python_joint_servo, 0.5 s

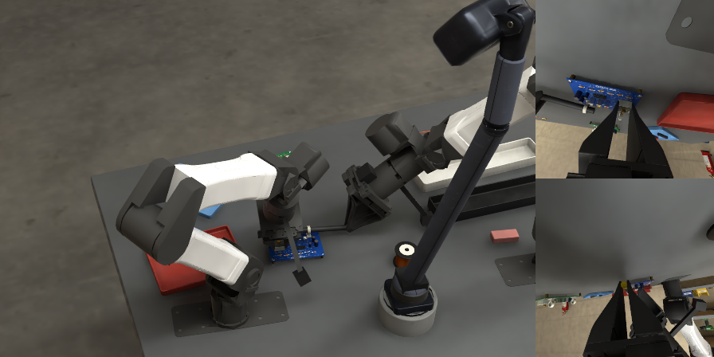R joints 59 2 138 -4 68 -21, 211 41 871, 1 75 -66, -100 2 0, 9. L joints 55 -39 154 44 113 49, 184 187 874, 51 -5 -86, 4 100 -4, 19. Camera -934 439 2064, 73 -15 -67, -19 -98 1
right.servo_j([1.022, 0.037, 2.404, -0.070, 1.183, -0.370])
right.gripper.move(0.009)
left.servo_j([0.953, -0.675, 2.683, 0.761, 1.966, 0.850])
left.gripper.move(0.019)

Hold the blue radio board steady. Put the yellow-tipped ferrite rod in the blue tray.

right.servo_j([1.012, -0.015, 2.370, 0.098, 1.208, -0.406])
right.gripper.move(0.000)
left.gripper.move(0.009)
